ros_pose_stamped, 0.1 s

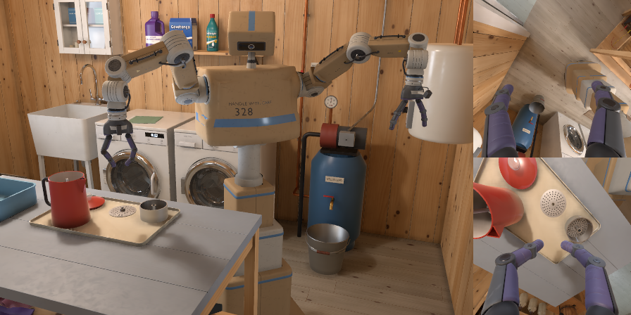R 277 -570 207, 0 -1 -100, 0 100 -1, 28, tips 0 -22 146, 0 22 146. L 448 452 296, 0 0 -100, 0 -100 0, 126, tips 0 75 146, 0 -74 147. Camera 1674 -678 649, -89 33 -30, 35 94 1
right_pose: {position: {x: 0.2766, y: -0.5698, z: 0.2072}, orientation: {x: 0.001, y: 1.000, z: -0.006, w: 0.001}}
right_gripper: {position: 0.0278}
right_thumb: {thumb_x: 0.0000, thumb_y: -0.0222, thumb_z: 0.1458}
right_index: {index_x: 0.0000, index_y: 0.0223, index_z: 0.1463}
left_pose: {position: {x: 0.4480, y: 0.4517, z: 0.2957}, orientation: {x: -1.000, y: -0.001, z: 0.000, w: 0.001}}
left_gripper: {position: 0.1261}
left_thumb: {thumb_x: 0.0000, thumb_y: 0.0745, thumb_z: 0.1460}
left_index: {index_x: 0.0000, index_y: -0.0741, index_z: 0.1465}

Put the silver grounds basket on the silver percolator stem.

right_pose: {position: {x: 0.2886, y: -0.5205, z: 0.1969}, orientation: {x: 0.000, y: 1.000, z: -0.001, w: -0.001}}
right_gripper: {position: 0.0280}
right_thumb: {thumb_x: 0.0000, thumb_y: -0.0223, thumb_z: 0.1458}
right_index: {index_x: 0.0000, index_y: 0.0224, index_z: 0.1462}
left_pose: {position: {x: 0.4481, y: 0.4522, z: 0.2954}, orientation: {x: -1.000, y: -0.001, z: 0.000, w: 0.000}}
